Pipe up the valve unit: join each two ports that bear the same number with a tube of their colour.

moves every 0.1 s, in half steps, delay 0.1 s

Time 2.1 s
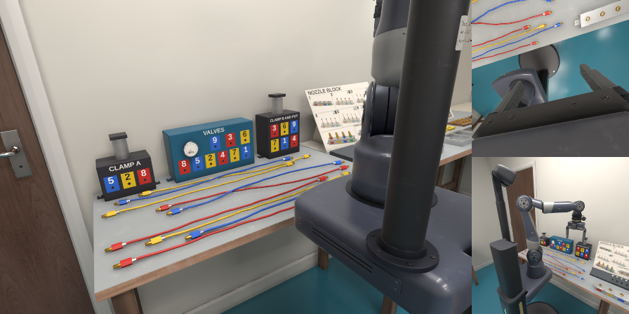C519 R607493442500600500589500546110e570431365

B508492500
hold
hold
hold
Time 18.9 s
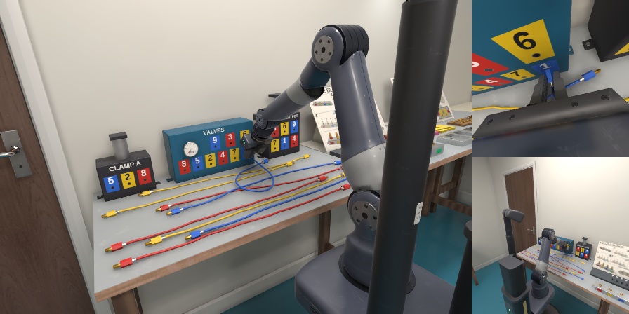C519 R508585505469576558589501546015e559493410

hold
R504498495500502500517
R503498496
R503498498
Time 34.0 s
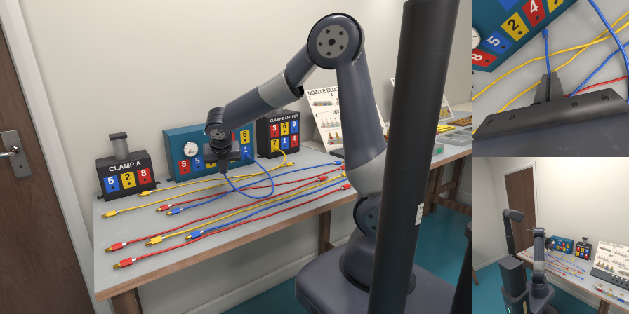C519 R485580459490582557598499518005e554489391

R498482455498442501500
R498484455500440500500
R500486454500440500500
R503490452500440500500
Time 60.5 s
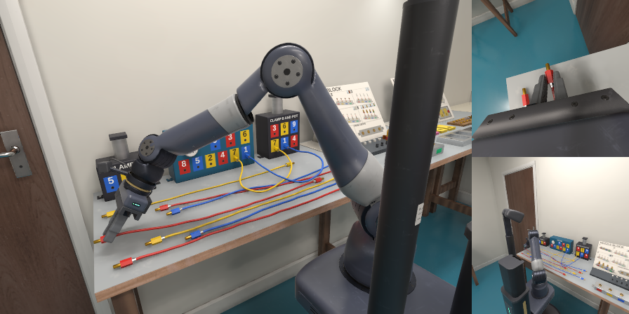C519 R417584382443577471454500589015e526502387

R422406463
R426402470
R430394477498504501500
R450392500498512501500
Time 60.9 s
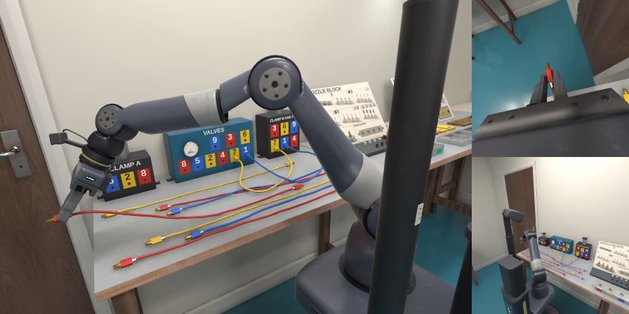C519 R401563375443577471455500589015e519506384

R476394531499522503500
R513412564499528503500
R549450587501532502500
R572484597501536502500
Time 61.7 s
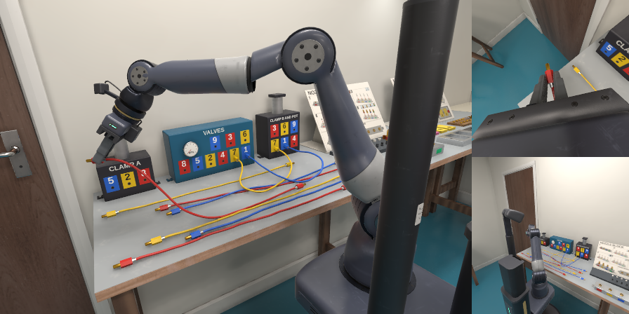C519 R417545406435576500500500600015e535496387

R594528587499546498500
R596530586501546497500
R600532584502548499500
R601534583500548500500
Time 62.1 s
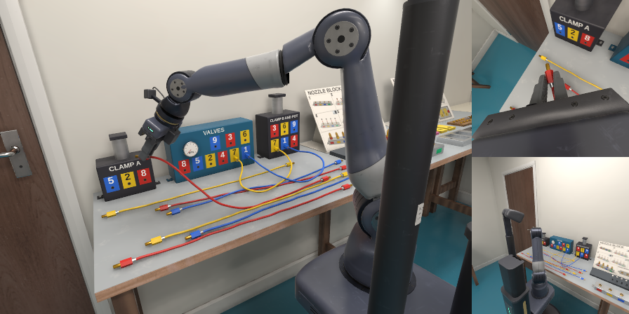C519 R438552425439576522535500594015e551490387

R600536582500548500500
R599538583502546499500
R596540582502542499500
R597542583499540498500
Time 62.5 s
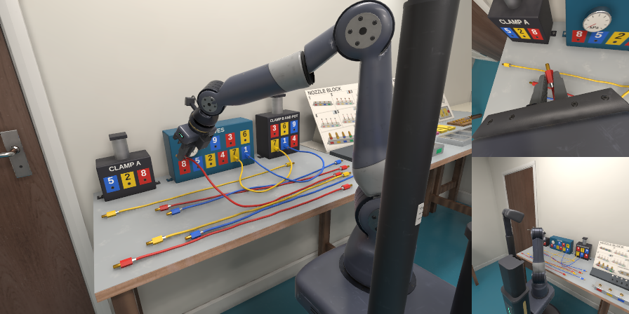C519 R459560443451576542565500576015e560487385

R593544585499538498500
R587544587500536500500
R582548590500532500500
R570552594502524499500
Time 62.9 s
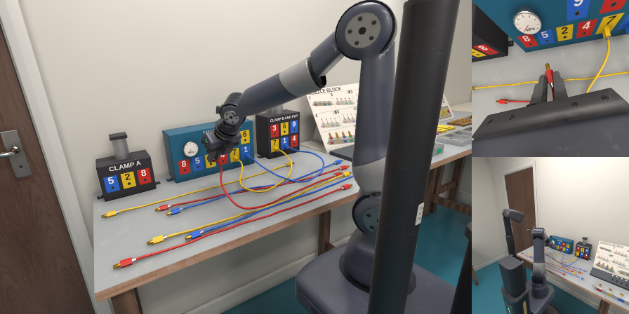C519 R479570462464576554584501555015e563487387

R552558597502516499500
R529554589
R508542571500502500500
R496526546
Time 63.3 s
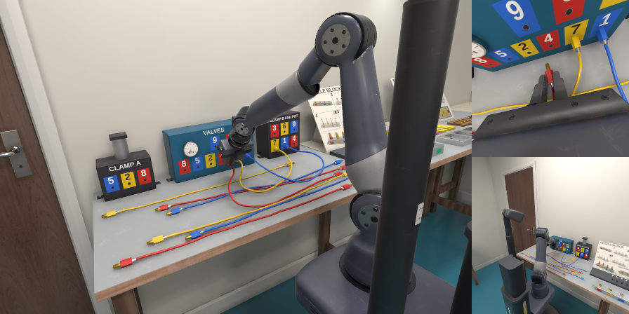C519 R489582481470576557589500546015e557489397

R496510521
hold
R502498499
hold
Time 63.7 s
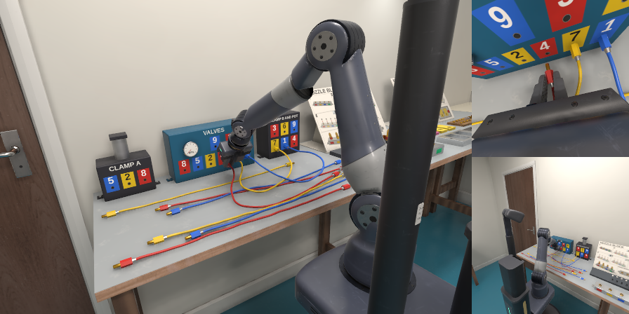C519 R488585485470576557589500546015e554491402

hold
hold
R499498498
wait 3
R502500508499502498500
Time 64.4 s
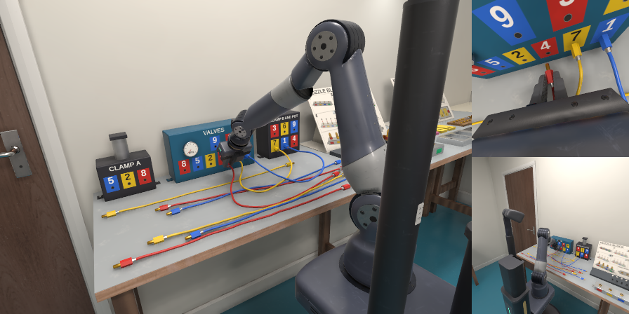C519 R488584485470576557589500546015e554491402

R503500517
R502500520
R501500518
R499498514
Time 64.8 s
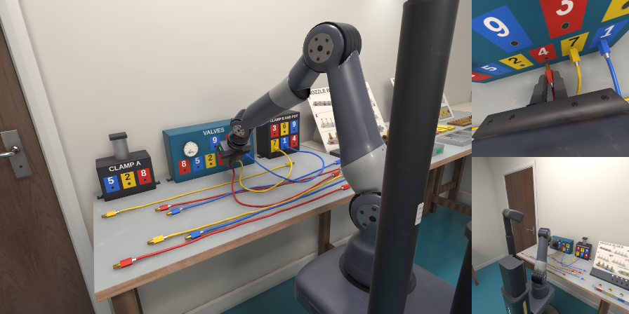C519 R488585488471577557589500545015e553492403

R497498511500500500500
R494500510
R495500512
R494498515
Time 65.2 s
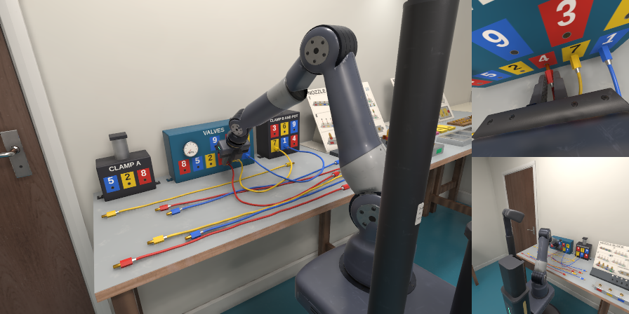C519 R487585491471577557589500545015e552493405

R492498518
R490498524
R490498526
R487498530
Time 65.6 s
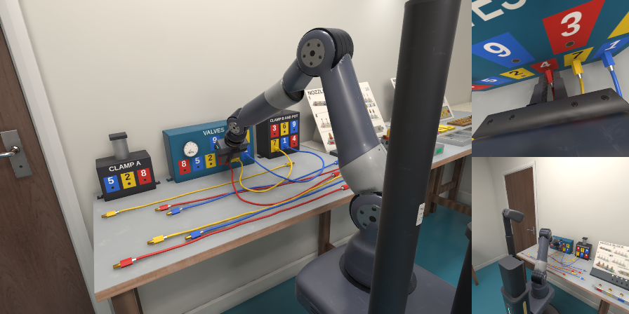C519 R485585493472578556589500545015e550494407

R487498530
R488498527
R490498526
R494498517
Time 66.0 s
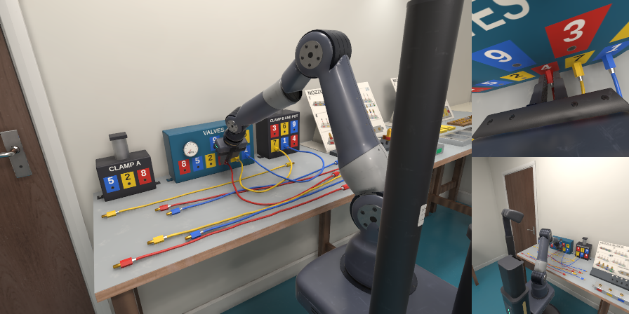C519 R485585494473579555589500545015e549495408

R498498508
R503498501
R506498494
R508498493
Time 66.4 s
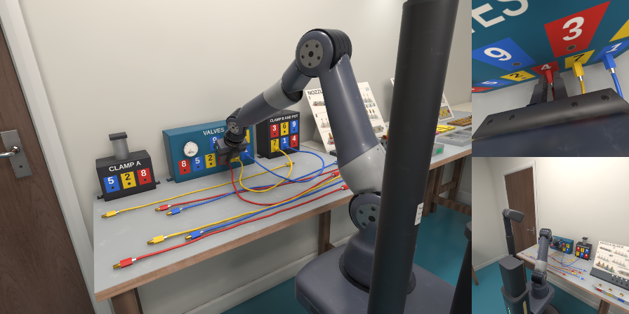C519 R485585494471577557589500545015e550494408

hold
hold
R507498496500502500510
R505498497500502500506
R503498498
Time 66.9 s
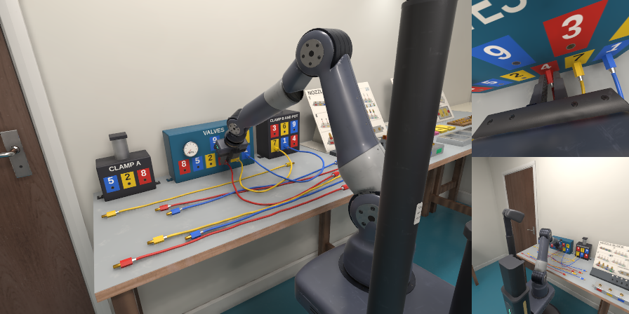C519 R485585494471577557589500545016e550494407

R502496499
R510480490
R524462477500502500500
R557456466500514500500
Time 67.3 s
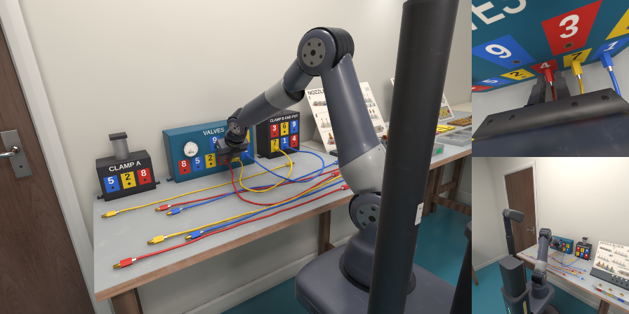C519 R486583493471577557589500545021e551493406

R588458460500526500500
R608466463500538500500
R619478468500548500500
R624488472500554500500
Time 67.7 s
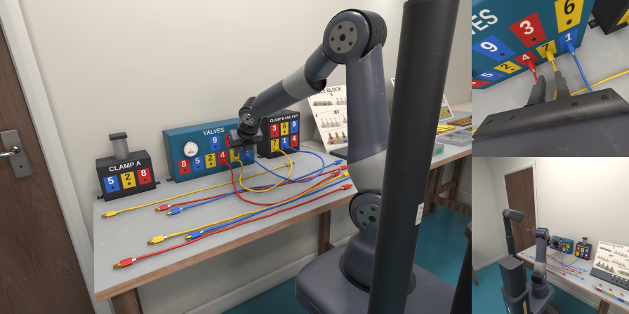C519 R503574485482577562596500528021e563488394

R627492473499560498500
R628494475499564498500
R626496476500564500500
R630500474500566500500
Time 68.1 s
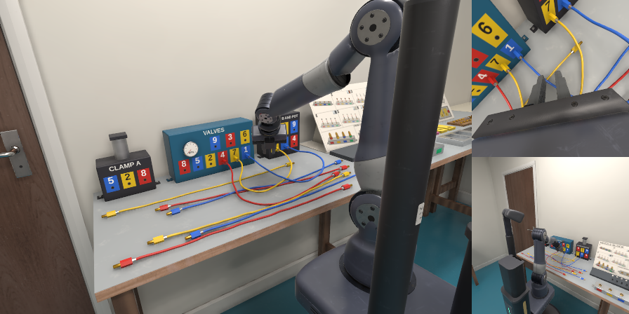C519 R530572479510577564599500485021e571486385

R630504474499564498500
R628510475499560498500
R626518476499556498500
R620528477499548498500
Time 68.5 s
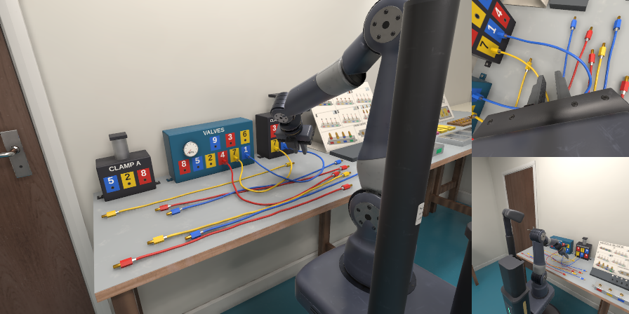C519 R561574472539577550578500438021e576486380

R608536476501540497500
R577540482502526499500
R549540489500514500500
R525526495
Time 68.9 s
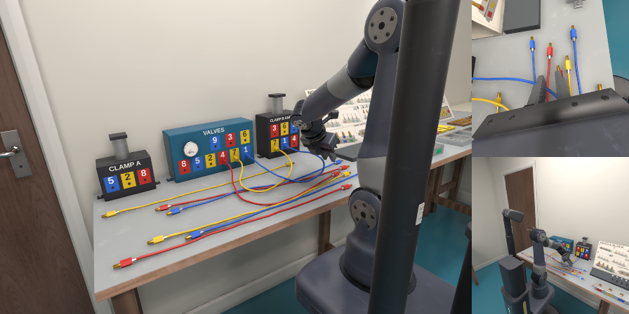C519 R581582468551576540561501420021e575486382

hold
hold
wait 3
R501500502
hold
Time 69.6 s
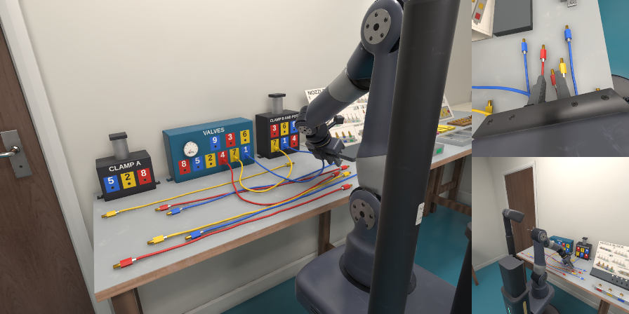C519 R583584467552576539560500420021e575486383

hold
R500500500
hold
R500502500
R503510496
R504522495498502501500
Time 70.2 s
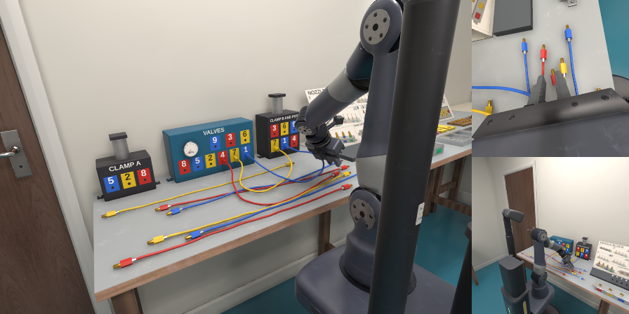C519 R583585467552576539560500420021e575486384

R503530496
R502532499
R500526500
R500520500
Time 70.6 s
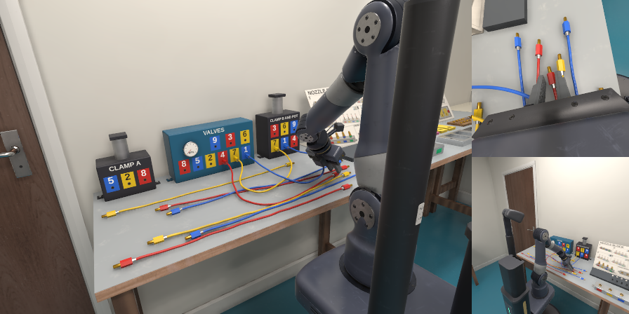C519 R583591467552577538559500419021e573486388

hold
hold
R500500500
hold
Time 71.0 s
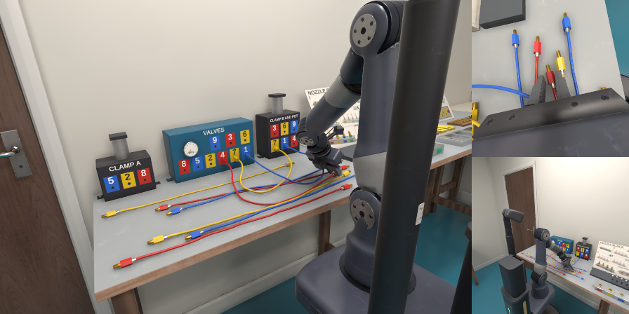C519 R583592467552577538559500419021e572486390

R500502500500500500479
hold
hold
hold
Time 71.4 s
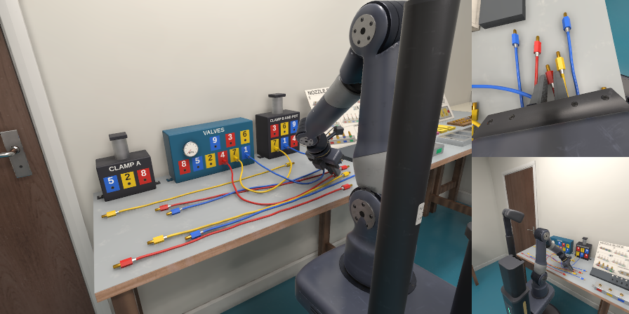C519 R583593467552577538559500419014e572486390

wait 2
R503484496
R506464494500496500500
R507444496500486500500
R504430503500474500500
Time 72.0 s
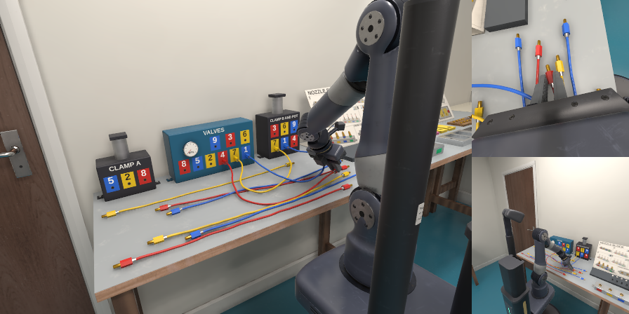C519 R584587466551577539561499421013e574486386

R499422519500464500500
R494422538502454499500
R487436560500446500500
R481452577500442500500
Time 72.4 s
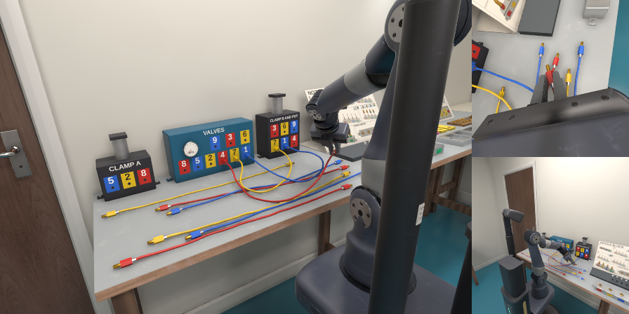C519 R583571472537577553582500443013e579486370

R476470584502440499500
R476484584502440499500
R476494584502442499500
R475502583502444499500
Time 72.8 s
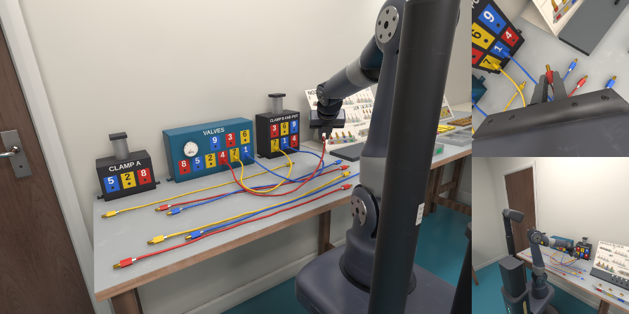C519 R578565490510577563599500484013e577486374

R475512583502444499500
R475522583500446500500
R473532579500450500500
R471538576500456500500
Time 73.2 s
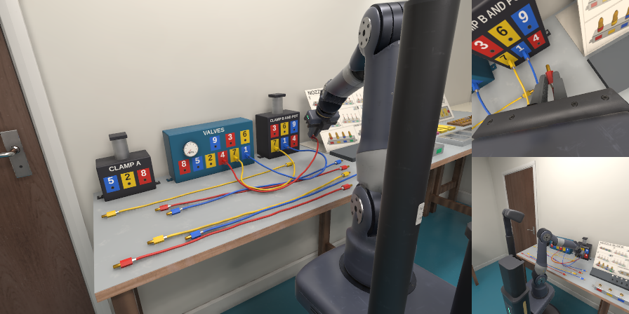C519 R572569508484577562597500525013e577487393

R472546566500466500500
R477550554500480500500
R483546539503490501500
R489538525
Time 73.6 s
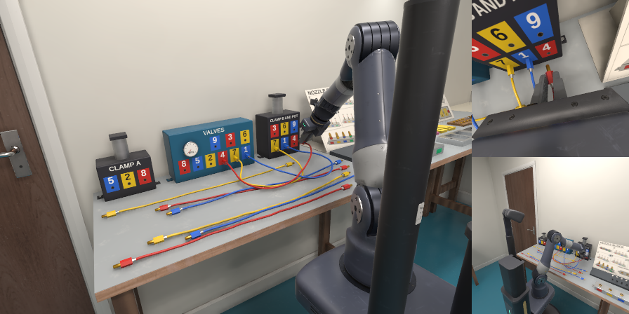C519 R567580523470576557589500545013e579494416

R492524511
hold
hold
hold
hold
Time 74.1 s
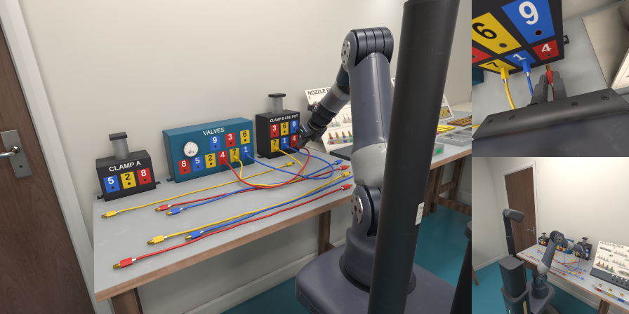C519 R565583525470576558589500545013e578495419

hold
R501498497
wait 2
R502498508499500498500
R503498517497502499500
R500498521
R498500517
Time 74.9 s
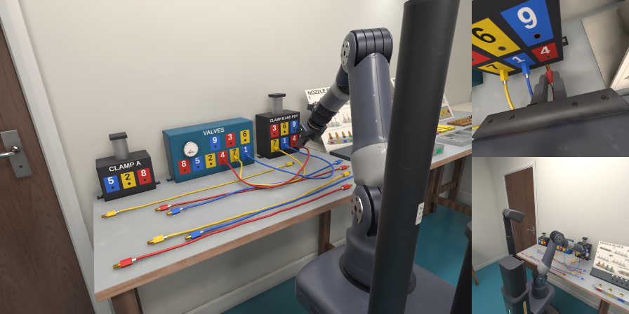C519 R566583527471577557589500545013e578496421

R496500514
R495498512
R495498512
R495500512
